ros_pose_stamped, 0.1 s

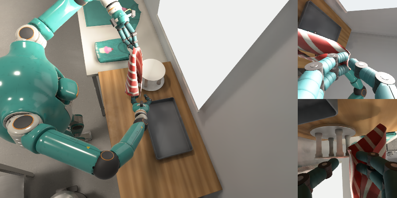R 524 -49 123, 26 88 -40, -96 28 0, 29, tips 0 -23 145, 12 22 147, -12 22 146. L 483 21 466, 38 -72 -58, 28 -51 81, 0, tips 0 10 146, 12 -7 148, -12 -4 146. Base. Camera 334 -547 1059, 21 44 -87, 96 -25 11
right_pose: {position: {x: 0.5238, y: -0.0490, z: 0.1233}, orientation: {x: -0.500, y: 0.670, z: 0.331, w: 0.438}}
right_gripper: {position: 0.0288}
right_thumb: {thumb_x: 0.0000, thumb_y: -0.0235, thumb_z: 0.1454}
right_index: {index_x: 0.0115, index_y: 0.0224, index_z: 0.1466}
right_middle: {middle_x: -0.0115, middle_y: 0.0225, middle_z: 0.1463}
left_pose: {position: {x: 0.4834, y: 0.0207, z: 0.4661}, orientation: {x: 0.863, y: 0.216, z: 0.110, w: 0.444}}
left_gripper: {position: 0.0000}
left_thumb: {thumb_x: 0.0000, thumb_y: 0.0096, thumb_z: 0.1462}
left_index: {index_x: 0.0115, index_y: -0.0066, index_z: 0.1481}
left_middle: {middle_x: -0.0115, middle_y: -0.0040, middle_z: 0.1462}
base: {forward: 0.0000, left: 0.0000, turn_left: 0.000}

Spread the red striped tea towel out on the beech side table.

right_pose: {position: {x: 0.5249, y: -0.0425, z: 0.1224}, orientation: {x: -0.500, y: 0.670, z: 0.330, w: 0.439}}
right_gripper: {position: 0.0296}
right_thumb: {thumb_x: 0.0000, thumb_y: -0.0233, thumb_z: 0.1454}
right_index: {index_x: 0.0115, index_y: 0.0231, index_z: 0.1466}
right_middle: {middle_x: -0.0115, middle_y: 0.0228, middle_z: 0.1463}
left_pose: {position: {x: 0.4835, y: 0.0204, z: 0.4659}, orientation: {x: 0.863, y: 0.217, z: 0.110, w: 0.444}}
left_thumb: {thumb_x: 0.0000, thumb_y: -0.0213, thumb_z: 0.1267}
left_index: {index_x: 0.0115, index_y: 0.0207, index_z: 0.1329}
left_middle: {middle_x: -0.0115, middle_y: 0.0177, middle_z: 0.1338}
base: {forward: 0.0002, left: 0.0000, turn_left: 0.000}
